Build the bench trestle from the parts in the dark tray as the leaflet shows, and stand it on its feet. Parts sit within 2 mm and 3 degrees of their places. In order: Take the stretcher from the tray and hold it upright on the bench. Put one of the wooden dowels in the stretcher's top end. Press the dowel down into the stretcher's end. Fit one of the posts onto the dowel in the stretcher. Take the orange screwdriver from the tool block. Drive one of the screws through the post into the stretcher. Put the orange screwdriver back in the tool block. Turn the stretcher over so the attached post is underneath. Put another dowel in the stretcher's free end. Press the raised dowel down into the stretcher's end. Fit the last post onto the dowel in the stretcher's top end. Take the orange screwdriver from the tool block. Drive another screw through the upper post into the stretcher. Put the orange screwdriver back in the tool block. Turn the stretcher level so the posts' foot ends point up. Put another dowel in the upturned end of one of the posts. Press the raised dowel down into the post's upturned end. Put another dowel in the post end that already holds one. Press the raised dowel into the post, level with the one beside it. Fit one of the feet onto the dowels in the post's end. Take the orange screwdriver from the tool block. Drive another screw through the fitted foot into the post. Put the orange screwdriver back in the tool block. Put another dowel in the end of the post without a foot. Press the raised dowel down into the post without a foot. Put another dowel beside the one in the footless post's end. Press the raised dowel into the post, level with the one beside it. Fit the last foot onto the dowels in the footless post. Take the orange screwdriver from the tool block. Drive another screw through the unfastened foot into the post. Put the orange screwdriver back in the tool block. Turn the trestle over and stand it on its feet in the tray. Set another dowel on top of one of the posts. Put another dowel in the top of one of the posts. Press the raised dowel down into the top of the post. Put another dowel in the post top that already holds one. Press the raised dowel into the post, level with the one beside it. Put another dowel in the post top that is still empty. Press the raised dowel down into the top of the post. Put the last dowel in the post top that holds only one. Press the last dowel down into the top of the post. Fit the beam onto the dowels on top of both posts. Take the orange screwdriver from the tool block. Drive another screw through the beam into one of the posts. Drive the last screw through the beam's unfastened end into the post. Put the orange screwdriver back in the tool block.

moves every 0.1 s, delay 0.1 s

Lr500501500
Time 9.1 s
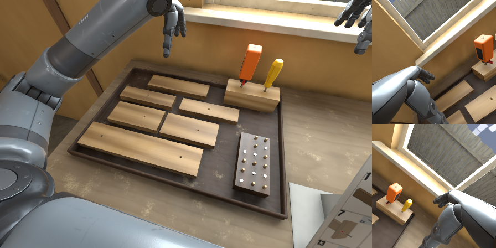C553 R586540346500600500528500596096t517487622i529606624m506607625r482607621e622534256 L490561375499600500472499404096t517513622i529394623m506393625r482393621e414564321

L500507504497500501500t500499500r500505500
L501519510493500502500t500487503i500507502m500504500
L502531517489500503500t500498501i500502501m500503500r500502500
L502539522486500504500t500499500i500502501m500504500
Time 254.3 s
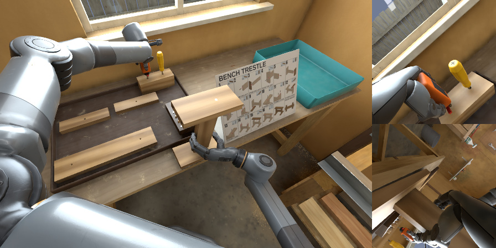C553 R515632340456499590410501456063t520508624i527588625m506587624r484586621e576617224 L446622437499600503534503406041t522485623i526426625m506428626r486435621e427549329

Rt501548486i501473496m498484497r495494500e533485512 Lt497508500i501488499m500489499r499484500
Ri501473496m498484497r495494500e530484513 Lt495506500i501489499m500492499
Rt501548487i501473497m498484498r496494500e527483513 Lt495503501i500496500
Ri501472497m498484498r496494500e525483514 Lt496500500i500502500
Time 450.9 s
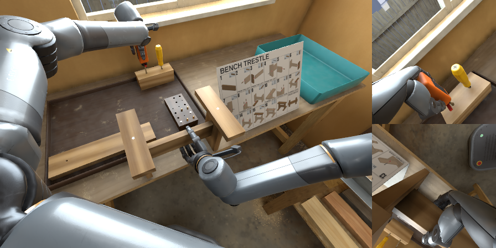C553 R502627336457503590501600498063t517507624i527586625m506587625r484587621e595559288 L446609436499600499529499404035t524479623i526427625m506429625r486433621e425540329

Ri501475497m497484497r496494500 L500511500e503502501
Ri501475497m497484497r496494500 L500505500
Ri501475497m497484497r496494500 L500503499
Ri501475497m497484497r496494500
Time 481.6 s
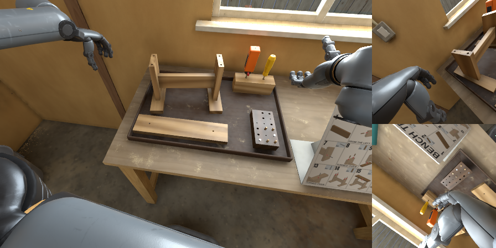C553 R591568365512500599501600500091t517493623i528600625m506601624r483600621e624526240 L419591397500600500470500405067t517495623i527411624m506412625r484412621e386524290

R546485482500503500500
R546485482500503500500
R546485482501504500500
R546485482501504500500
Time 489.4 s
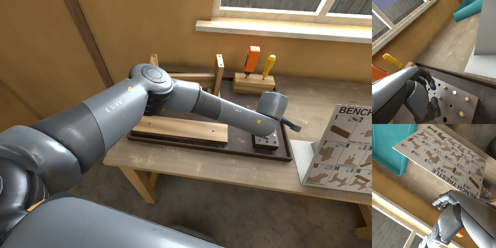C553 R646552343525500597500600500091t517493623i528600625m506601624r483600621e621522210 L580637356500600500439500421007t517470607i525437609m506456575r487460567e478561325

L499506499500500501500
L500508499
L500509499
L500510500
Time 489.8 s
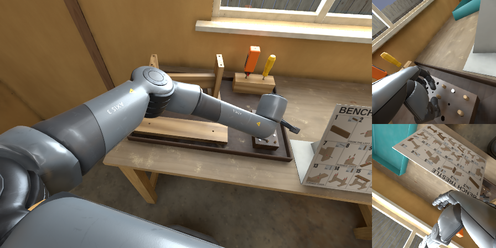C553 R646552343525500597500600500091t517493623i528600625m506601624r483600621e621522210 L580640356499600500439500421007t517470607i525437609m506456575r487460567e479563325

L500510500
L500508500
L499506500
hold
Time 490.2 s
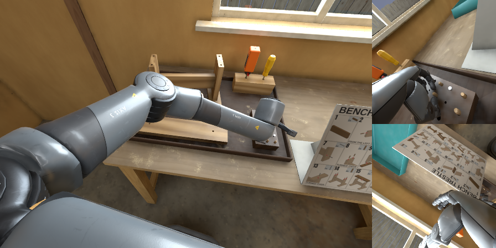C553 R646552343525500597500600500091t517493623i528600625m506601624r483600621e621522210 L580644356499600500439500421007t517470607i525437609m506456575r487460567e480565324

L500501500
hold
Lt500494500i500505500
hold
Li500505500
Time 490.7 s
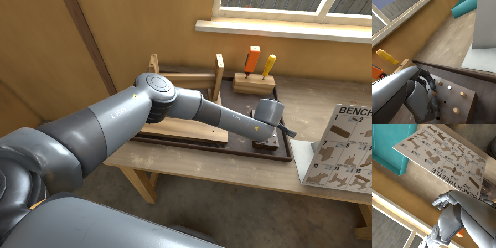C553 R646552343525500597500600500091t517493623i528600625m506601624r483600621e621522210 L580644356499600500439500421005t517469607i525438609m506456575r487460567e480566323

Li500505500
Lt500499500i500505500
Lt500503500i500501500
Lt500500499i500501499m500500499r500500499
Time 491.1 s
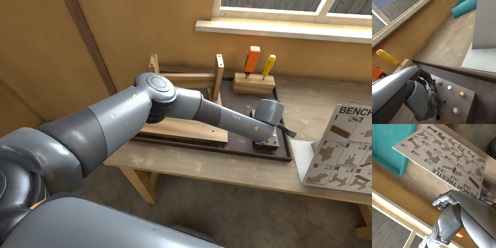C553 R646552343525500597500600500091t517493623i528600625m506601624r483600621e621522210 L580644356499600500439500421000t517465607i525444609m506456575r487460567e480566323

Lt501497498i500503498m500500497r500500497
Lt501495498i500505497
Lm500500497r500500497
Lt501494498i500505497m500500497r500500497
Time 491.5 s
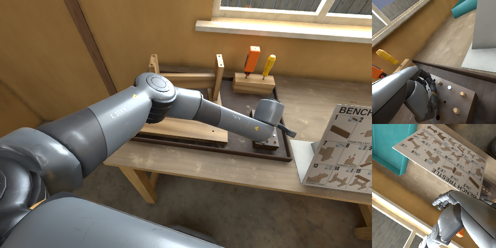C553 R646552343525500597500600500091t517493623i528600625m506601624r483600621e620522210 L580644356499600500439500421000t517465607i525446608m506456572r487459564e480566323

Lm500500497r500500497
Lm500500497r500500497
Lm500500497r500500497
Lm500500497
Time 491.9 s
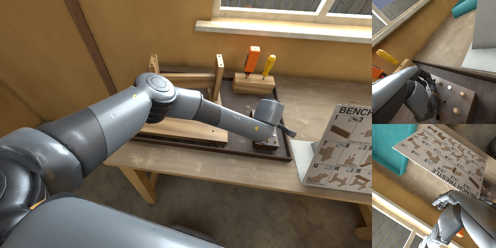C553 R646552343525500597500600500091t517493623i528600625m506601624r483600621e621522210 L580644356499600500439500421000t517464607i525446608m506456569r487459561e480566323

Lm500500497r500499497
L500498500
L500496500m500499498
L500493500m500499498r500499499
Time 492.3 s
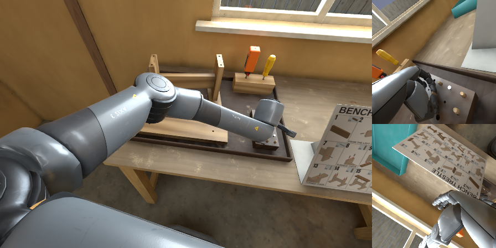C553 R646552343525500597500600500091t517493623i528600625m506601624r483600621e621522210 L580644356499600500439500421000t517464607i525446608m506456566r487459558e480566323

L499490500
L499486500
L500483500e498489504
L500482499e499486505
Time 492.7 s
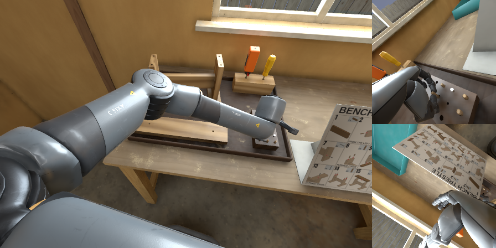C553 R646552343525500597500600500091t517493623i528600625m506601624r483600621e620522210 L580641356499600500439500421000t517464607i525446608m506455563r486458556e479563325

L500480500
L493479503
L482478509
L470476517500499500500
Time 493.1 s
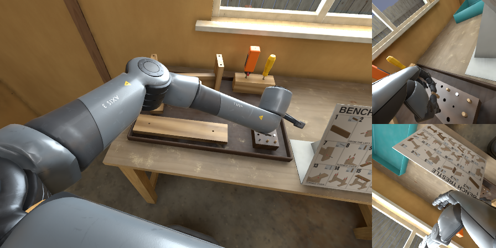C553 R646551343525500597500600500091t517493623i528600625m506601624r483600621e620521210 L579632356500600500439500421000t517464607i525446608m506455563r486458556e476558327

L461471521500499499500
L457466523501499499500e456477512
L456466524e457475508
L456466524e457476504
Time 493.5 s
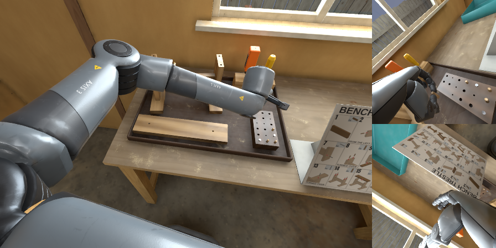C553 R646551343525500597500600500091t517493623i528600625m506601624r483600621e621521209 L564619365501600501440502420000t517464607i525446608m506455563r486458556e460550332

L455468524500499500500e457478501
L455470525e458478497
L453471526
L452473526500499500500
